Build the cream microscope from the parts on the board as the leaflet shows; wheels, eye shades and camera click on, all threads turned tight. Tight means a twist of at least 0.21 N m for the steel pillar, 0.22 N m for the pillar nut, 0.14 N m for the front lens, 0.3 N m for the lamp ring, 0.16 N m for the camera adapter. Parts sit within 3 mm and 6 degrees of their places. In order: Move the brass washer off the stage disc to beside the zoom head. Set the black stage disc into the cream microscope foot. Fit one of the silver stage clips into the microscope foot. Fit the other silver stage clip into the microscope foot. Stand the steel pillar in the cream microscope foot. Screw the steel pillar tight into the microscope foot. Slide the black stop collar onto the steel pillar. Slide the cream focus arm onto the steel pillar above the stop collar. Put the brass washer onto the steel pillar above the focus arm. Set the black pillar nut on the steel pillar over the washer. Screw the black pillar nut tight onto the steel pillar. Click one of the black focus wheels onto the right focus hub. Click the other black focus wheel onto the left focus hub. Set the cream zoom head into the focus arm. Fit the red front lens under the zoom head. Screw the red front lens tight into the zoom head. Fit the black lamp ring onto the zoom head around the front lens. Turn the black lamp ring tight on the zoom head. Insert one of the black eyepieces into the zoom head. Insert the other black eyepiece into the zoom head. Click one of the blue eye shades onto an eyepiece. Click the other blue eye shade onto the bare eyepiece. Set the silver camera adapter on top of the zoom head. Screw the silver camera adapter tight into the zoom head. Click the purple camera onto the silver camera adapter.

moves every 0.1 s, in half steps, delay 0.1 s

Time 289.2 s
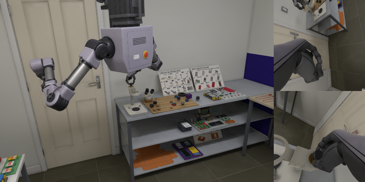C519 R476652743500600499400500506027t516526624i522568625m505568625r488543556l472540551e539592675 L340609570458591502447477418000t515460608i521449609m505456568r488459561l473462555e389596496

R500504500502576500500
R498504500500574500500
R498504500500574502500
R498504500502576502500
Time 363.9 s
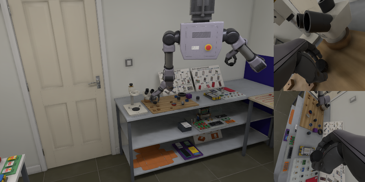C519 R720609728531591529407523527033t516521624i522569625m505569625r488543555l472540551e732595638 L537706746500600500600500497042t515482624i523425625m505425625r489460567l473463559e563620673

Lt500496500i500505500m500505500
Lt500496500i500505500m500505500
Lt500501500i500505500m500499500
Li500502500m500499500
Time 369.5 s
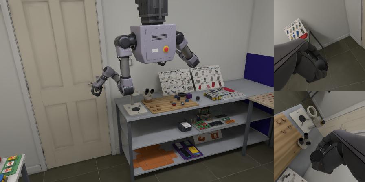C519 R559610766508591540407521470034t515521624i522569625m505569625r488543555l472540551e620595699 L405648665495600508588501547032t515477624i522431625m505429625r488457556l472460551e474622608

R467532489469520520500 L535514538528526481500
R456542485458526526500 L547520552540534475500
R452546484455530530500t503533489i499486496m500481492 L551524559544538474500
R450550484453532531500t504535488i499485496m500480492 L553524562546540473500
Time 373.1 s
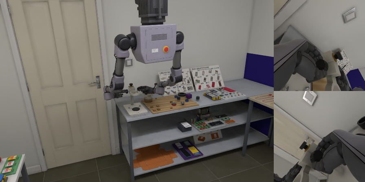C519 R496668737404500471471500596033t515521624i522569625m505569625r488543555l472540551e577621669 L462668728596500528527474407032t516478624i522431625m505429625r488457556l472460551e454618630

R488500500 L509498506500502500500
R490500498 L511498504t504459483
R489500496 L511498504
R489500496 L512500502
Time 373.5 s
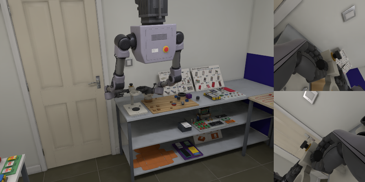C519 R493668737405500470470500595033t515521624i522569625m505569625r488543555l472540551e575621670 L464667728596500527526474407032t516478624i522431625m505429625r488457556l472460551e455618631

R488500498 L509498504
R490500498 L511500504
R490500498 L513500505
R488500498 L511500504
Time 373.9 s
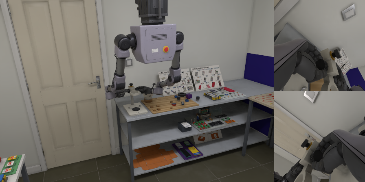C519 R491668736405500470470500595033t515521624i522569625m505569625r488543555l472540551e574622669 L467667729596500527526474407032t516478624i522431625m505429625r488457556l472460551e457619631

R490500498 L507500504
hold
R502500500t503537486i499484495m500480491 L500500500
hold
Rt503537487
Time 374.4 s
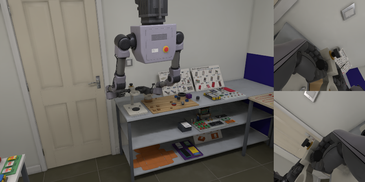C519 R490668736405500470470500595033t515521624i522569625m505569625r488543555l472540551e573622669 L467667729596500527526474407032t516478624i522431625m505429625r488457556l472460551e457619631

hold
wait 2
R494500499500500502500t503531490i500487497m500482493 L507500504
R486500497i500487497 L515500505500500502500
R482498496t503533489i499486496m500482492 L521500506
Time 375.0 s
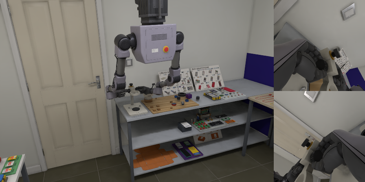C519 R490668736404499470470500596033t515521624i522569625m505569625r488543555l472540551e573622670 L467667730596500527527474407032t516478624i522432625m505430625r488457556l472460551e458619631

R479498494500498500500t503537487i499484496m500480492 L525500507
R477498493t504541484i498481494 L525500505t504457482m500520492
Rt504543482i498480493m500479492 L524500505
R481498494500500502500
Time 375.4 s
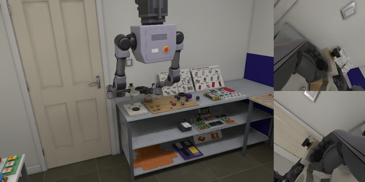C519 R489668736405500470470500595033t515520624i522568625m505568624r488543555l472540551e572622670 L468667730596501527527474407032t515479624i522432625m505430624r488457556l472460551e458619631

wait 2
R487500495t503534489i499485496m500484495 L516502503t503467489i499516496m500516495
R492500498t501512498i500495499m500494499 L510502502t501488498i500505499m500506499
R498500500t500499500i500501500m500499500 L506500499t500501500i500499500m500499500
R500500500m500501500 L502500498
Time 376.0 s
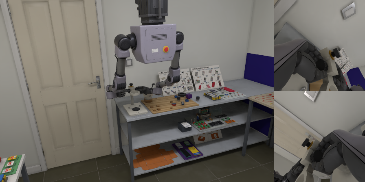C519 R489668736405499470470500595034t515519624i522568625m505569624r488543555l472540551e573622670 L468667730596501527527474407034t516480624i522432625m505430625r488457556l472460551e458619631

Ri500501500
R502498500t500501500i500501500m500501500 L500500500t500500499i500499500m500500499
R516500503t500498500i500503500m500503500 L489500496t500502500i500498500m500498500
R529500508t500495500i501508500m500507500r500499503l500499502 L473500493t500506500i501493500m500493500r500501503l500501502
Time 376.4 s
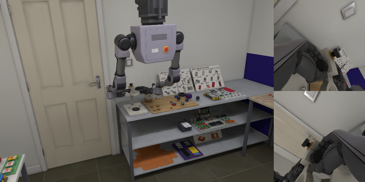C519 R490668736405499470470500595038t515517624i523570625m505571625r488543555l472540551e573621670 L467667730596501527527474407038t515481624i523429625m505428624r488457556l472460551e457619631

R542500513t500493500i501510500m500511500r500497506l501498505 L458500487t500508500i501490500m500488500r500501505l501502505
R550500516t500496500m500508500r500498507l501498507 L447500487t500506500m500491500r500501506l501503506
R546500515r500498506 L453500489t500502500m500497500r500501506l500501505
R534502511t500501500r500500505l500500504 L465500491r500501505l500500504
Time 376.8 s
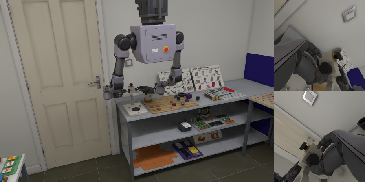C519 R499668739405499470470500595054t515512624i524580625m505581625r489540562l473538556e580621672 L458667727596501527527474407055t515488624i524420625m505417625r488458561l473463556e450617631

R519502506l500500502 L481500494r500501504
Rr500500502 Ll500500502
hold
hold
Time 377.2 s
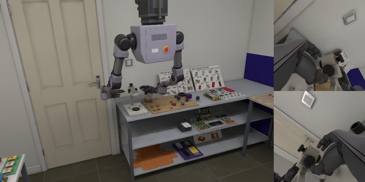C519 R503668740405499470470500595053t515513624i524581625m505581625r489540566l473538559e581621673 L455667726596501527527474407054t515488624i524419625m505418625r489460566l473462559e449617631

hold
hold
R498498500
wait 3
R509490504509494496500 L504492489
